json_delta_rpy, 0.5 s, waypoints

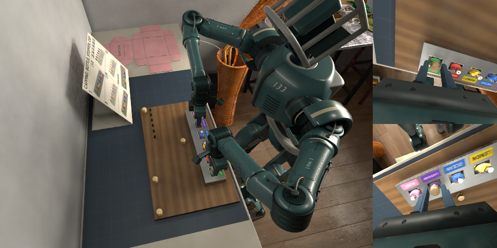R 348 -92 79, 0 0 -100, 17 99 0, 30. L 349 157 79, 0 0 -100, 6 -100 0, 30. Base. Camera 551 572 914, -14 -61 -78, -98 22 0

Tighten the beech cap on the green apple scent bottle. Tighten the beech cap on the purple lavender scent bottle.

{"right": {"position": {"x": 0.3, "y": 0.2, "z": 0.3}, "rotation": {"roll": 0.0, "pitch": -0.1, "yaw": 31.6}, "grip": 0.00}, "left": {"position": {"x": 0.0, "y": 0.5, "z": 0.3}, "rotation": {"roll": -0.1, "pitch": 0.0, "yaw": 31.5}, "grip": 0.00}, "base": {"forward": -0.1, "left": -0.1, "turn_left": 0.0}}
